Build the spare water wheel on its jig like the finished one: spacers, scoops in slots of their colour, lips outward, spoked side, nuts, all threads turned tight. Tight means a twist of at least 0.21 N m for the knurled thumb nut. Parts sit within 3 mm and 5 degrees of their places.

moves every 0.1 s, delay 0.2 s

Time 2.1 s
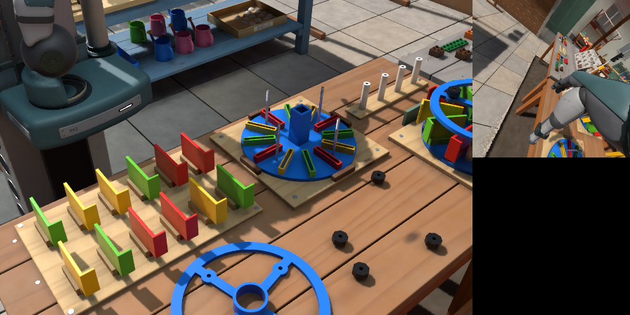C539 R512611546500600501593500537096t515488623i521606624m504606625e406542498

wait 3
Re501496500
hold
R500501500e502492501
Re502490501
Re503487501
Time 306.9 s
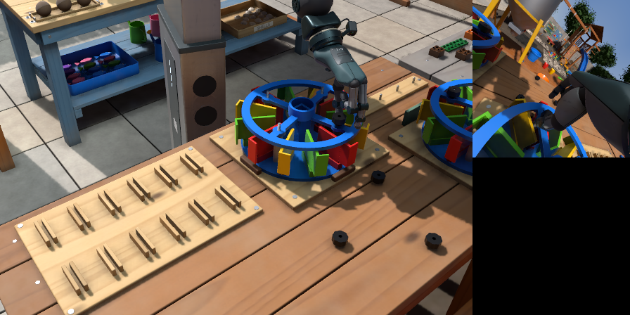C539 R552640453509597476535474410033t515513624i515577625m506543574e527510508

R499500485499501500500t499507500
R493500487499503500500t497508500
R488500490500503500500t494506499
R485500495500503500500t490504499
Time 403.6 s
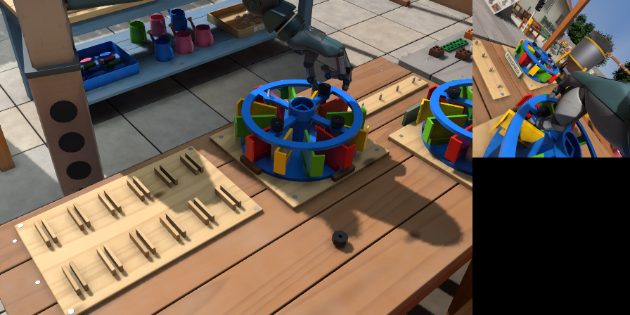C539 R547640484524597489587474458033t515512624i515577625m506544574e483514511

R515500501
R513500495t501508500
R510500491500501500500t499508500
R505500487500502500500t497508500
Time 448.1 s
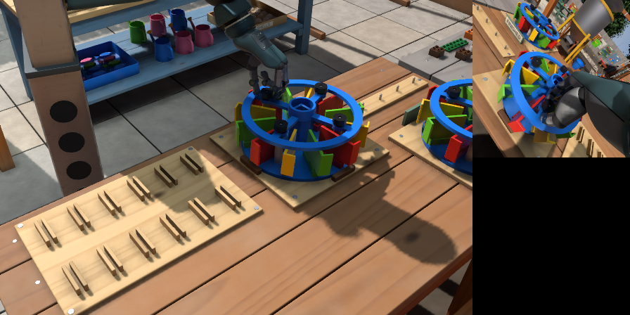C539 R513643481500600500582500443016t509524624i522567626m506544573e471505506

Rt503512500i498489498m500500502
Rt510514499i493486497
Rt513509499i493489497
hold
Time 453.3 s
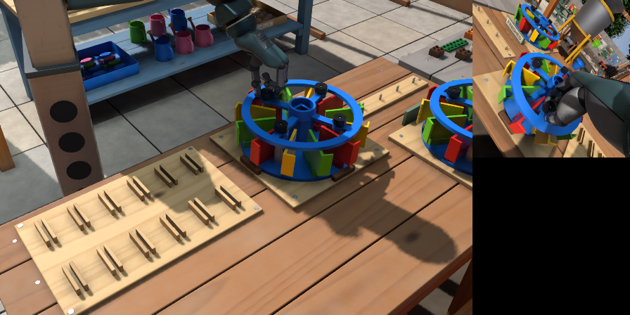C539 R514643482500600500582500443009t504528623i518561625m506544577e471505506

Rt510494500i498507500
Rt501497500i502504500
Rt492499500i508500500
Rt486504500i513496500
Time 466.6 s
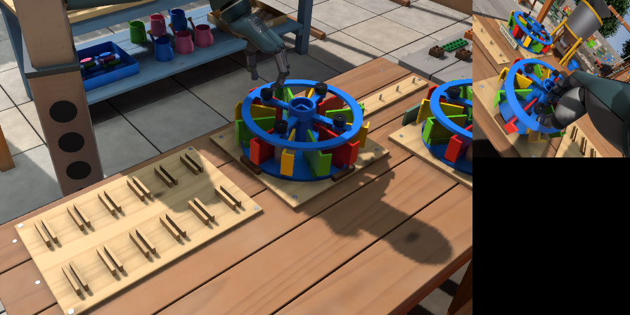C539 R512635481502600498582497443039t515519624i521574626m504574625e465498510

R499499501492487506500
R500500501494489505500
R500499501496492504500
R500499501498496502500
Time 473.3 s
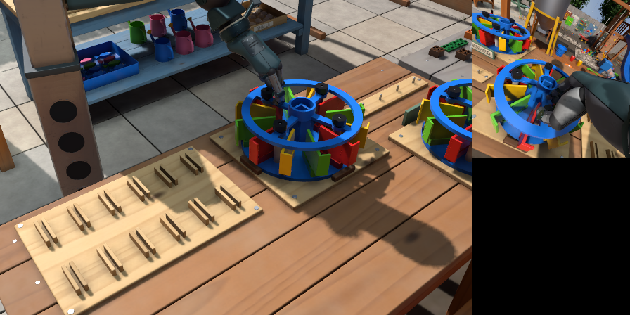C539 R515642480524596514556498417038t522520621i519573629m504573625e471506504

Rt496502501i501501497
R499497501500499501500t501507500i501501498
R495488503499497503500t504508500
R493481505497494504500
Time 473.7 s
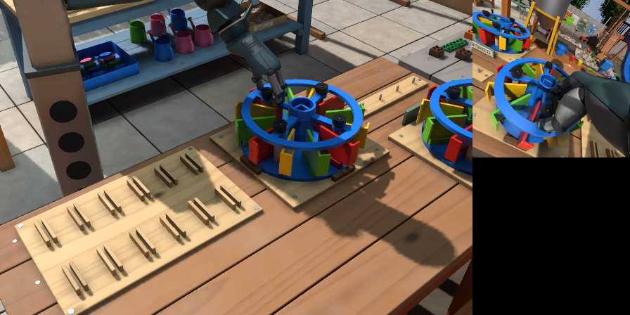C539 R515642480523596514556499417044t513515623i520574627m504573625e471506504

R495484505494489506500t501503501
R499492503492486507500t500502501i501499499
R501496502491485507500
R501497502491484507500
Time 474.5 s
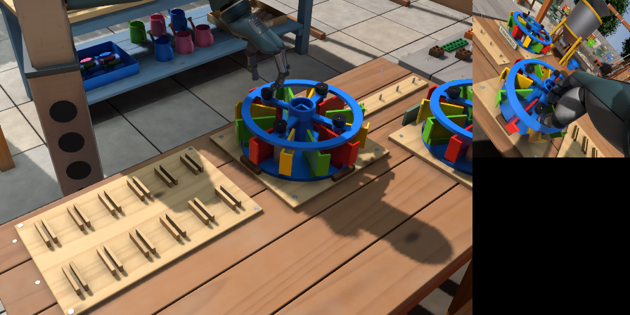C539 R512635482503600498581497442038t515520624i521573625m504573625e466499509

R500498503492485507500
R500499502492486506500
R499500502494489505500
R499500502496492503500
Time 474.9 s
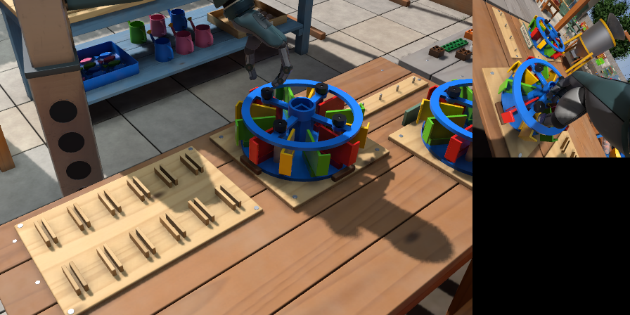C539 R511634482494599484593500464038t515520624i521573625m504573625e465498512

hold
hold
R500500500500500500500
hold
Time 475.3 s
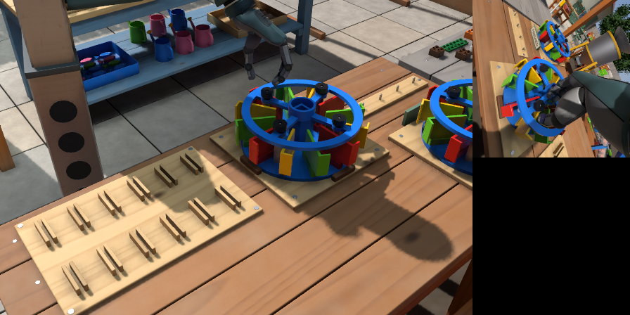C539 R511634483493598480596501471038t515520624i521573625m504573625e465497512

hold
R504500498503504499500
R507500496505507497500
R505500497503505498500
R502499499501502499500
hold
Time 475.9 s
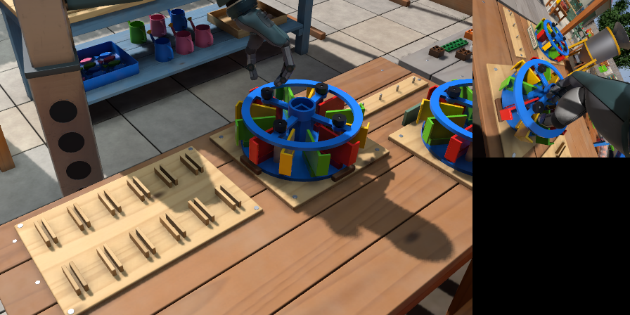C539 R513634482494599484594500465038t515520624i521573625m504573625e466498512

R500500500
hold
hold
R500509500
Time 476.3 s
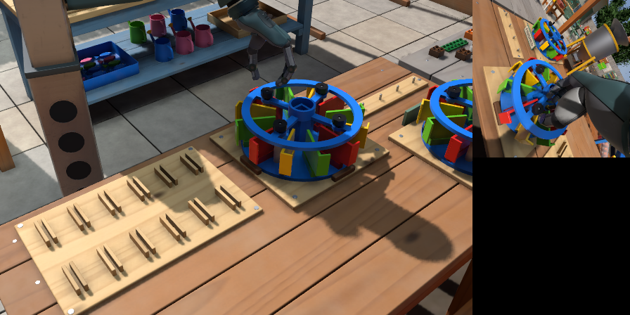C539 R513634482494599484593500464038t515520624i521573625m504573625e466498512

R500518500
R500521500
R500517500
R499509501
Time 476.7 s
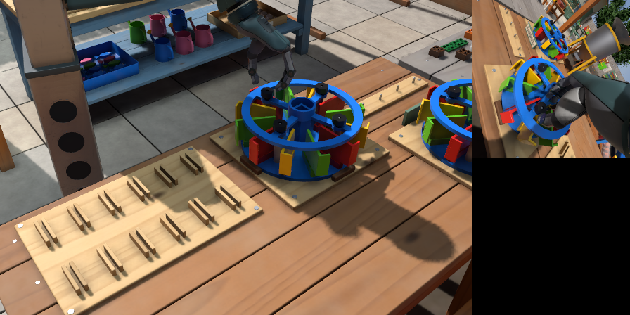C539 R513639482494599484593500464038t515520624i521573625m504573625e470502509

R500503501
hold
Rt500504500i500495500m500495500
hold
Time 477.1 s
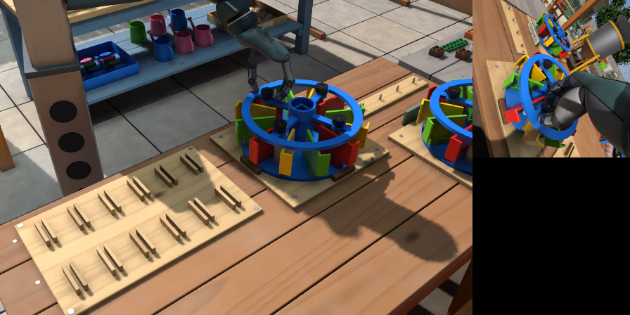C539 R513643482494599484593500464038t515520624i521573625m504573625e472504508

Rt500504500i500495500m500495500
Rt500504500i500495500m500495500
Rt500504500i500495500m500495500
Rt500504500i500495500m500495500
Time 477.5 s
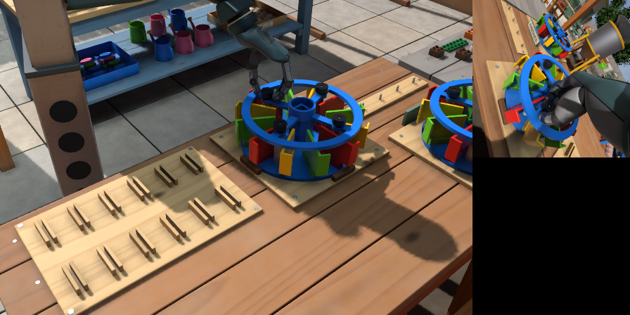C539 R513643482494599484593500464028t515524624i521567625m504568625e472504508

Rt500504500i500495500m500495500
Rt500502500i500501500m500500499
Rt501514496i499491497m500495498
Rt503528490i499482493m500491496
Rt504537483i499474489m501486494
R499499499m501486494
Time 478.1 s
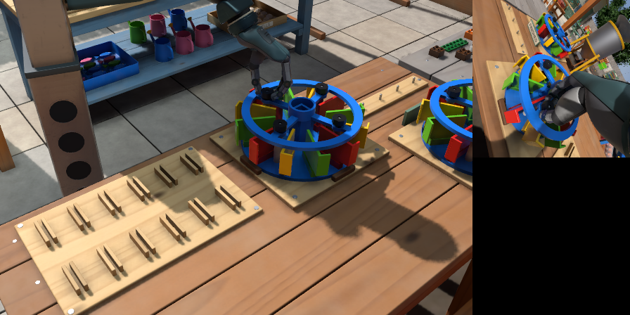C539 R513643482494599484593500464020t515529624i521564625m504564625e472504508

R499499498500501500500t504536483m501485494
R500499497503506499500i490485493m501483493
R500499496507511497500t505535483i491487494m501481492
R500499495508513496500i492485493
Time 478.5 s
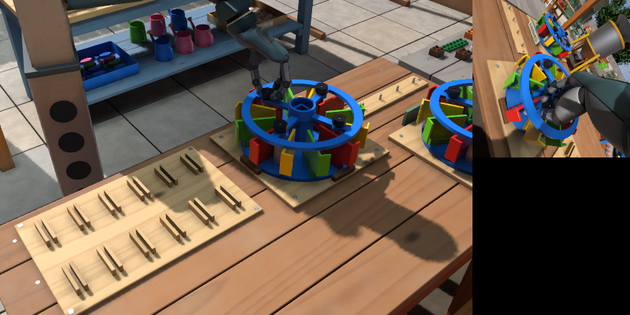C539 R513643482494599485593500464012t515532623i529554623m504565625e472504507

R500499492508514495500t508534484i496483492m500482493
R499498492508514495500
R498498491507515494500
R496498489507515494500
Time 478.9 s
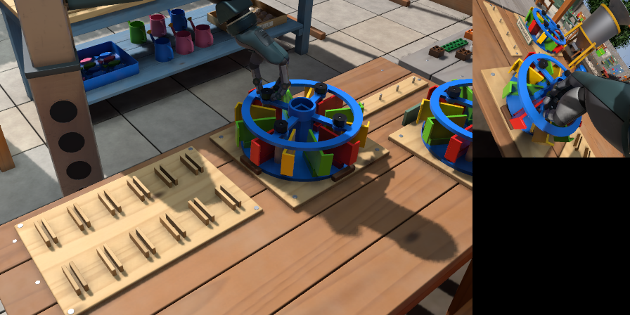C539 R513643484498600497585500448013t507532623i520554623m504567626e471504507

R494498489507515494500
R494498489507515493500
R494498489507515493500
R493498490505510496500
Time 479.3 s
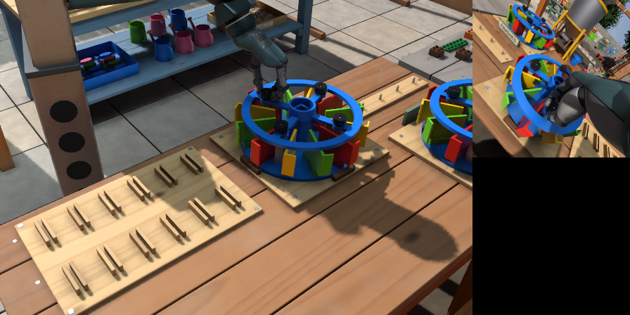C539 R514643483505600506576500434012t503532622i519552622m504567626e471505506

hold
hold
R498500497500500500500 B500500500
hold
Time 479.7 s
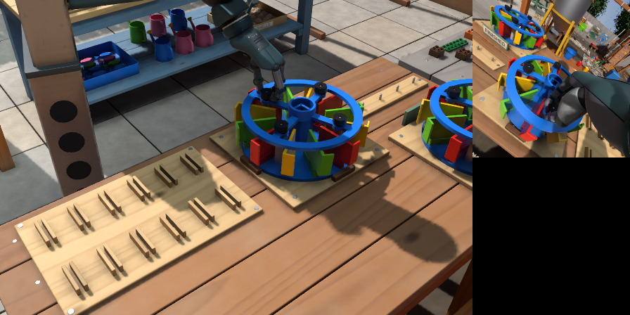C539 R514643483512599511567500426013t502531622i519552623m504566626e471505505

hold
hold
R499500498500500500500 B500500500
hold
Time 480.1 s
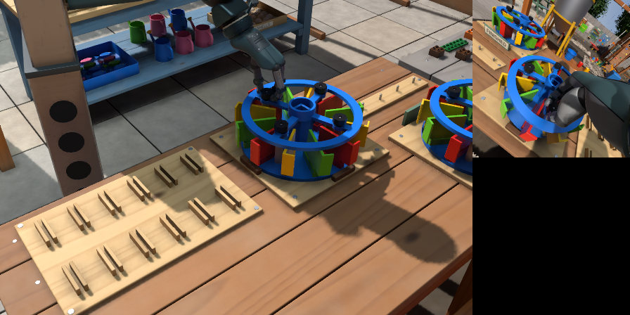C539 R514643483512599510568500427013t502531622i518552623m504566626e471505506

hold
Rt506535483i502485492m501482493
hold
Rt501522488i502486493m501484494
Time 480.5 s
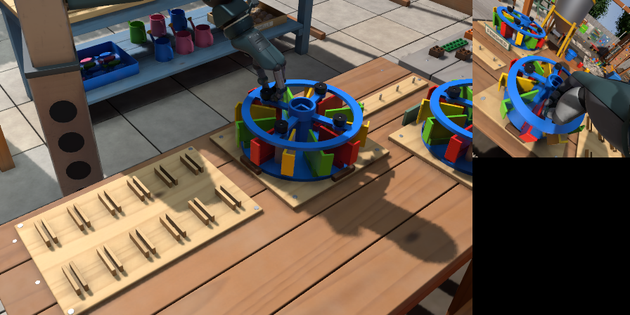C539 R515643483512599510569499427003t517539622i518550622m504564625e472505506

Rt501521487m501484494
R499499500500500500500m501483494
hold
Rt500520487m500484493
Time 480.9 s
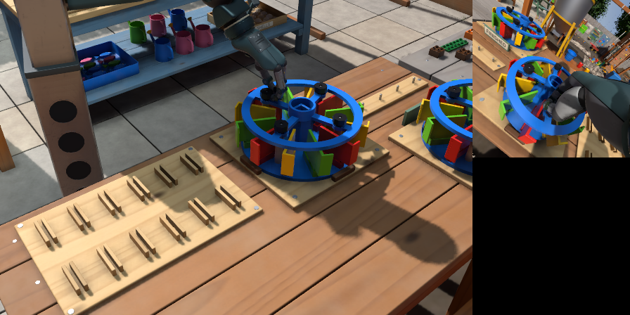C539 R515643482512599510569499427000t520546619i518553623m505562625e472505506

Rt499517488i502483491
Rt499516488
Rt499512491i501485493m500488494
Rt497496499i499500499m499497497
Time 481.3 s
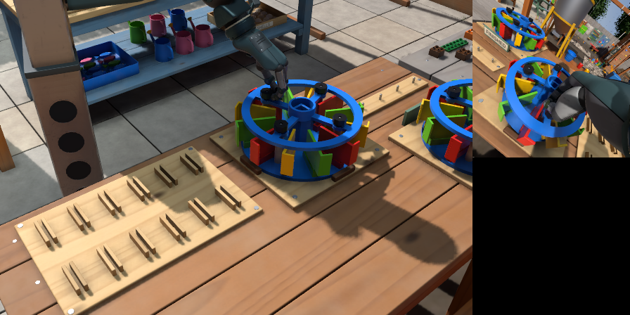C539 R516643482513599510569499427000t521548617i519555624m505559625e472505506

Rt495479504i499517504m499510500
Rt495468506i501525505m500511500
Rt494466507i501520503m500514500
Rt493472505i500509500m500509500
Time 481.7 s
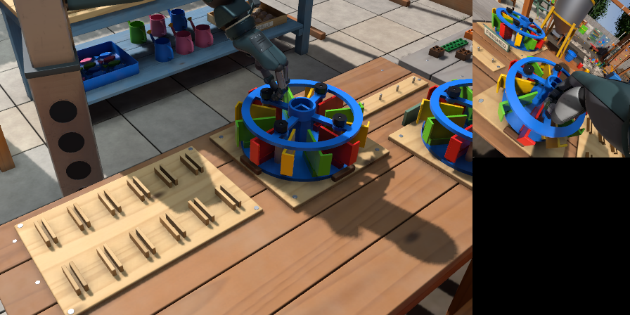C539 R516643482513599510569499427000t521547615i520558624m504561625e472505506

R500501499t497491502i500501499m500504500
Rt500501501i500499499
R498492497501502500500t501506501i500498499
R494478491500503501500
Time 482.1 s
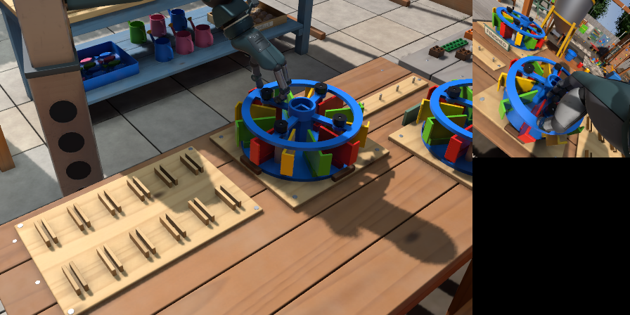C539 R515643483512599510569499427048t514513623i521577627m504574625e472505506

R496473481496498503500
R505482466491490508500t500502500
R512494453488485511500i500499499
R512499449487484512500
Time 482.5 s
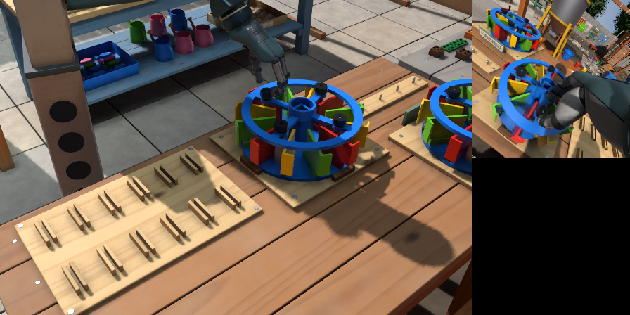C539 R514635477509599507570499428041t515518624i521575626m504573625e465500507

R507500454488485510500
R504499465490489507500t500501501i500499500
R502500478494493504500
R501500489497497502500
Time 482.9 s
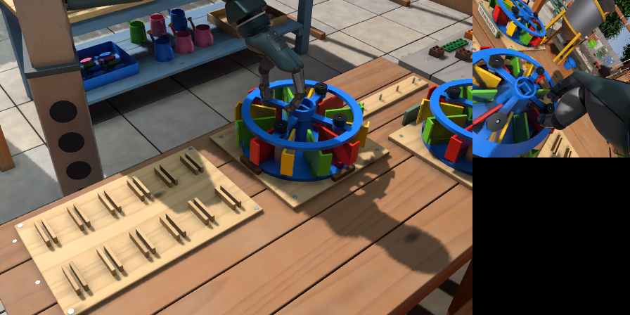C539 R518634458495600492583500444040t515519624i521574625m504573625e465503502

R499500496t500501500
hold
hold
hold
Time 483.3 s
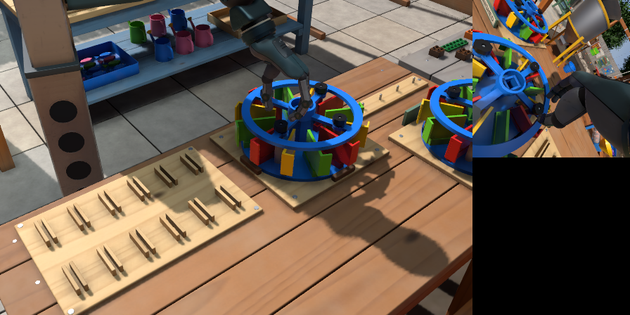C539 R518634452491599485586500449038t515520625i521573625m504573625e465504500

R501509500
R501518501
R501521501
R501517500
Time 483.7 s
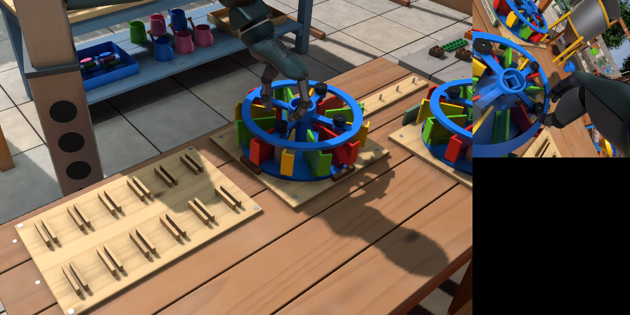C539 R518636452492599485586500449038t515520624i521573625m504573625e466505499

R500510500
R500503500
hold
Rt500505500i500495500m500495500
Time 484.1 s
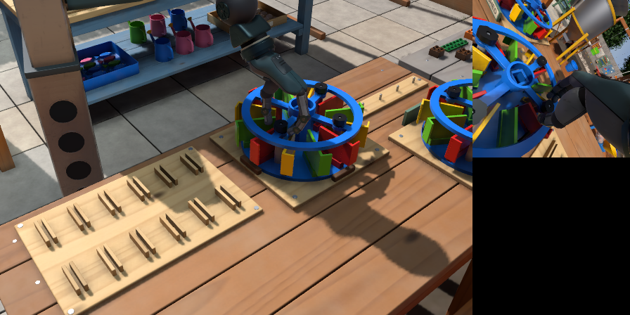C539 R518643452492599486586500449038t515520624i521573625m504573625e469510496

hold
Rt500505500i500495500m500495500
Rt500504500i500495500m500495500
Rt500504500i500495500m500495500
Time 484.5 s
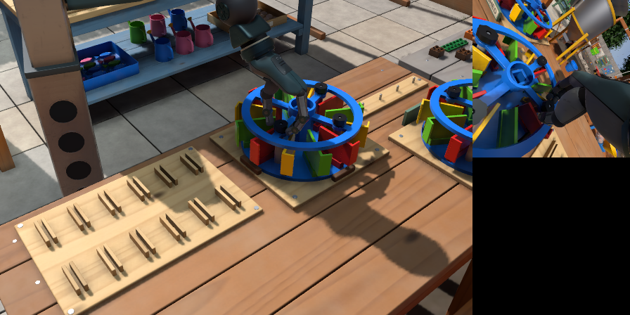C539 R518643452492599485586500449029t515525624i521568625m504569625e469510496

Rt500504500i500495500m500495500
Rt500505500i500499500m500495500
Rt500507498i500494498m500498499
Rt502522493i500485495m500494497
Rt504535484i499476490m500489494
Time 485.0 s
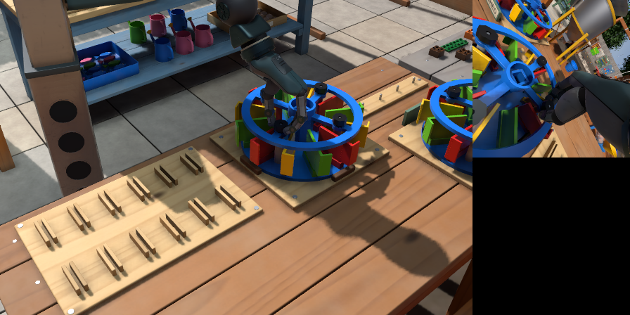C539 R518643452492599485586500449022t516528625i521565626m504564626e469510496

Rt504537482i499475489m500488494
R499500501t504537483i498474489m501487495
R497499502m501487495
R496499502t501533484i493480491m501484494
R496499502501501500500t501533483i490485493m501479491
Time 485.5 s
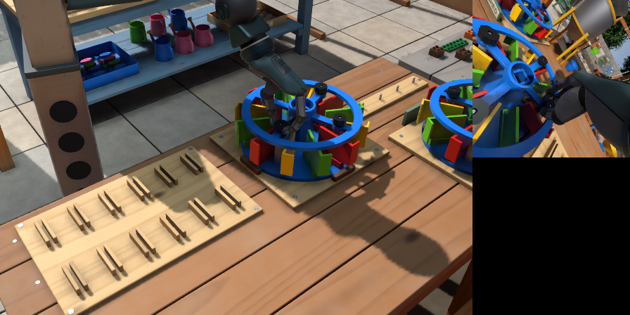C539 R518643453492599485586500449012t518534623i529556623m503565625e469510496

R497499500503505498500t500529486m502474489
R495498494506511496500t502526486i497482491m504477491
R493497492508514495500
R493497492508515494500i500483492m507478492
